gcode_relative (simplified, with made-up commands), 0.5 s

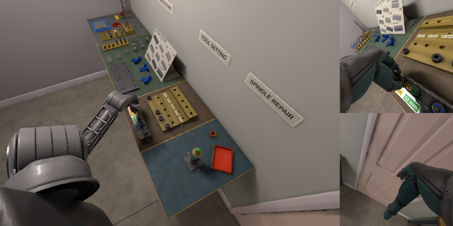R 345 -401 485, 0 0 -100, 100 0 0, 96, tips 15 -12 123, 21 106 124, 4 106 125, -13 107 122. L 248 612 68, 1 0 -100, -51 -86 -1, 22, tips 14 -27 125, 24 -64 126, 6 -65 125, -10 -40 66. Base. Head 63 56. Camera 192 63 782, 25 50 -83, 89 -45 0

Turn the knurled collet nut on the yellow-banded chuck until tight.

T2 G91 G1 X-0.5 Y0.3 Z-0.5 A0.1 B0.4 C0.4 S3.8
T2 M100 (thumb) 0.9 -19.9 -5.1
T2 M100 (index) -1.6 5.5 -2.4
T2 M100 (middle) 0.0 4.7 -3.2
T2 M100 (ring) 0.0 0.0 -3.1
